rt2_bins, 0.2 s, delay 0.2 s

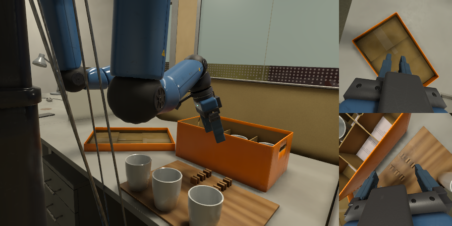R 400 -184 181, 30 -23 -93, -63 -78 0, 94. L 419 309 205, -6 50 -87, 99 11 0, 22. Base. Camera -203 -524 387, 73 65 -21, 68 -74 5

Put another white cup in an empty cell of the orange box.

0 97 109 125 129 127 93 0 128 128 128 128 128 128 194 128 128 128
